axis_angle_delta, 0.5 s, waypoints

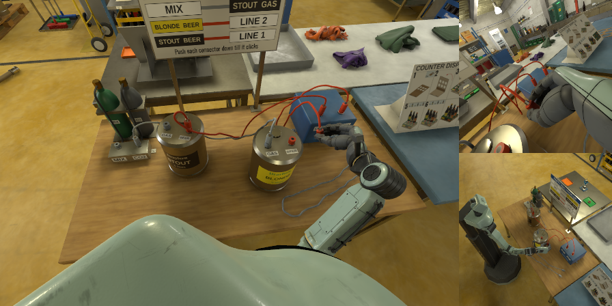R 625 200 262, 1 86 -52, 100 -3 -3, 15, tips 20 38 148, 31 72 150, 9 73 149, -13 51 67. Base. Head 49 54. Camera 78 55 798, 38 44 -81, 76 -65 0

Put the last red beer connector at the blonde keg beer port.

position: -6.0 3.9 7.8; rotation: 0.98 -0.07 0.18 23.0; gripper: 0.1; thumb: 0.3 2.4 -0.8; index: -0.2 -1.2 -0.4; middle: -0.1 -1.0 -0.4; ring: 0.0 -0.1 0.1
base: 0.0 0.0 0.0
